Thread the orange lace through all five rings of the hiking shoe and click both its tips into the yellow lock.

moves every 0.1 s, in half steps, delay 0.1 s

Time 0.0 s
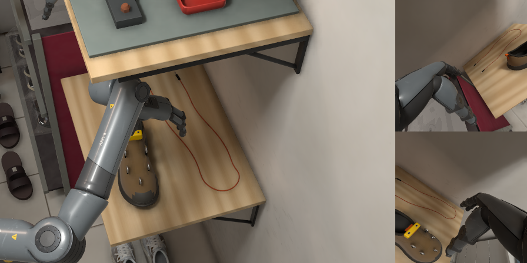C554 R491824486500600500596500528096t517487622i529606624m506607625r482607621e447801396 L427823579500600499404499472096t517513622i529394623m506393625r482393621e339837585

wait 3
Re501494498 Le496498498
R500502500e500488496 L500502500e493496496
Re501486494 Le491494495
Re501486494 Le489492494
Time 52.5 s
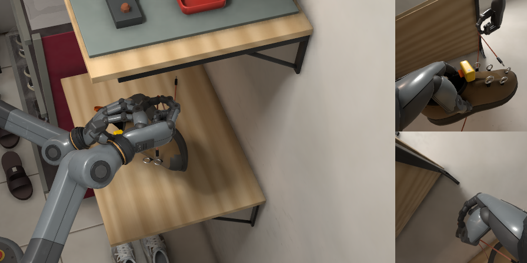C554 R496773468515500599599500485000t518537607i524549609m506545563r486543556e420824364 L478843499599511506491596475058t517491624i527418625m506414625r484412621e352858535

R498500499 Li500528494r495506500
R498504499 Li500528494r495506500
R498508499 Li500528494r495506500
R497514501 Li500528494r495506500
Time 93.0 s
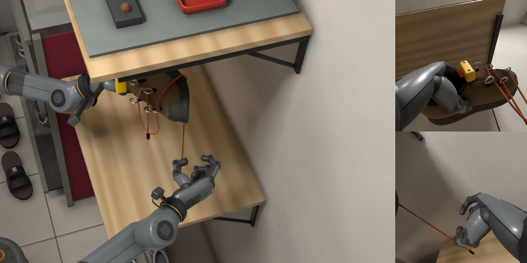C554 R515831469489511599599500511017t517524608i526569609m506544575r487540567e425819367 L484792500599497488500597474058t517491624i527419625m506414625r484412621e367847544

Li500527494r494506500
Li500527494r494506500
Li500527494r494506500
Li500527494r494506500
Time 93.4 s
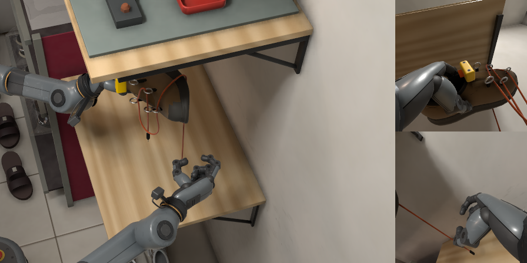C554 R515831469489511599599500511017t517524608i526569609m506544575r487540567e425819367 L484792500599497488500597474058t517491624i527419625m506414625r484412621e367847544

Lt507449484i500527494r494506500
Li500527494r494506500
Li500527494r494506500
Li500527494r494506500
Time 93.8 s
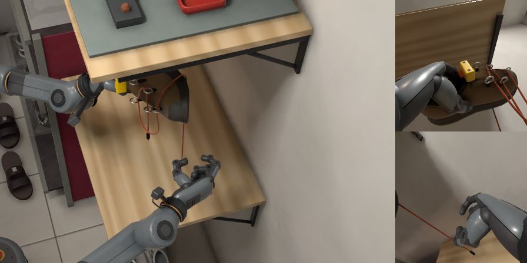C554 R515831469489511599599500511017t517524608i526569609m506544575r487540567e425819367 L484792500599497488500597474058t517491624i527419625m506414625r484412621e367847544

Li500527494r494506500
Li500527494r494506500
Rt500501500i500499500 Li500527494r494506500
R497494505500498500500 Li500527494r494506500
R490490512502496501500t501503499i500497499m500500499r500500499 Li500527494r494506500
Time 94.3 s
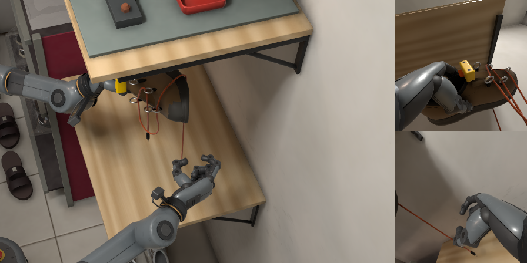C554 R515831470489511599599500511016t517524608i526569609m506544575r487540567e426819367 L484792500599497488500597474058t518491624i527419625m506415625r484412621e367847544

R482480524504492501500t500503500i500497500m500501500r500500501 Li500527494r494506500
R475474538504490501500t500501500i500498500m500500499r500499500 Li500527494r494506500
R474474550503490499500t500499500i500500501m500500501r500500501 Li500527494r494506500
R475480556503492499500t500499500i500499500 Li500527494r494506500
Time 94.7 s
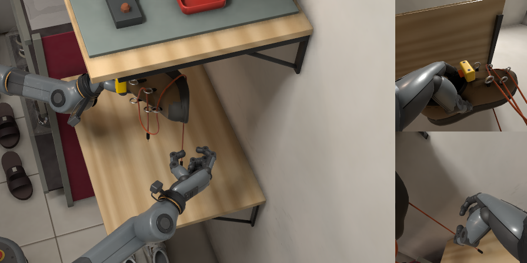C554 R511827476483508598598500517013t517526608i526566609m506544574r487540567e428817369 L484792500599497488500597474058t518491624i527419625m506415625r484412621e367847544

R480490552t500502499i500497499m500500499r500500499 Li500527494r494506500
R486496543t500502500i500499500m500499500r500500499 Li500527494r494506500
R492498531t500502499i500498499m500500499 Li500527494r494506500
R495498518t500500501i500501501m500500501 Li500527494r494506500
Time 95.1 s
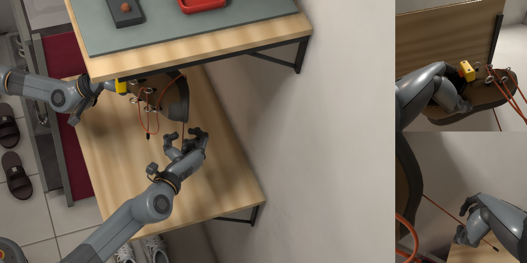C554 R508825486480507598598500520011t517527607i526565608m506544574r487540566e430820373 L484792500599497488500596474058t518491624i527419625m506415625r484412621e367847544

Rr500500501 Li500527494r494506500
R497498501t500500501 Li500527494r494506500
Li500527494r494506500
Lt506449484i500527494r494506500
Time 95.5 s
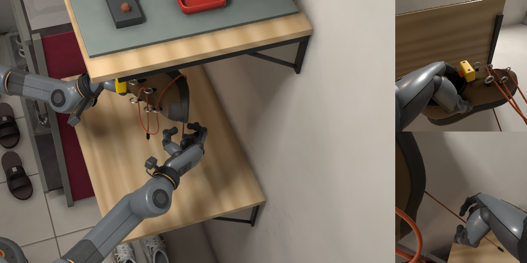C554 R508825488480507598598500520011t517527608i526565609m506544575r487540567e430820374 L484792500599497488500596474058t518491624i527419625m506415625r484412621e367847544

Rt500501500i500499500 Li500527494r494506500
R500500500t500505500i500495500 Li500527494r494506500
R504500498 Li500527494r494506500
Ri500495500 Li500527494r494506500
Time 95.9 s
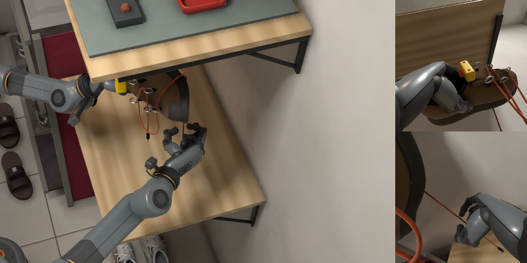C554 R508825488480507598598500520006t517531608i525562609m506544575r487540567e430820374 L484792500599497488500597474058t517491624i527419625m506414625r484412621e367847544

Ri500495500 Li500527494r494506500
Ri500495500 Li500527494r494506500
Rt500502500i500495500 Li500527494r494506500
Rt500503500i500495500 Li500527494r494506500
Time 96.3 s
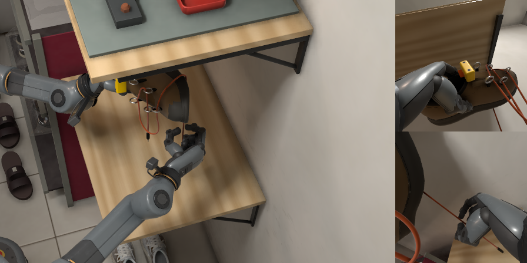C554 R508825488480507598598500520001t517533608i525556609m506544575r487540567e430820374 L484792500599497488500597474058t517491624i527419625m506415625r484412621e367847544

Rt500504500i500495500 Li500527494r494506500
Rt500505500i500496500 Li500527494r494506500
Ri500495499 Li500527494r494506500
Rt500505499i500495498 Li500527494r494506500
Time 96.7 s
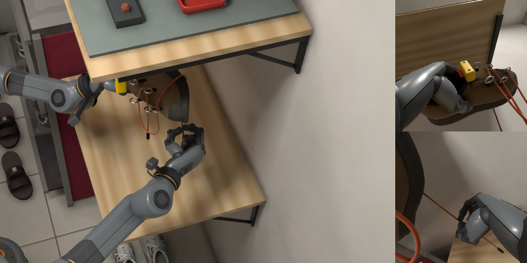C554 R508825488480507598598500520000t518536609i524552610m506544575r487540567e430820374 L484792500599497488500597474058t517491624i527419625m506415625r484412621e367847544

Rt500506499 Li500527494r494506500
Rt500501499i500499499 Li500527494r494506500
Rt501504497i500496497m500500499r500500499 Li500527494r494506500
Rt501507496i500493495m500500497r500500497 Li500527494r494506500
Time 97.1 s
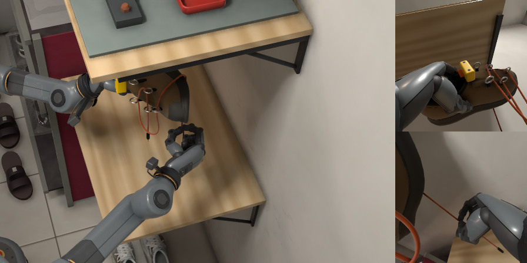C554 R508825488480507598598500520000t517537608i524551609m506544575r487540567e430820374 L484792500599497488500597474058t517491624i527419625m506415625r484412621e367847544

Rt501509495i499491494 Li500527494r494506500
Ri499492495m500500497r500500497 Lt505449484i500527494r494506500
Rm500500497r500500497 Li500527494r494506500
Rt501507497m500500497r500500497 Li500527494r494506500
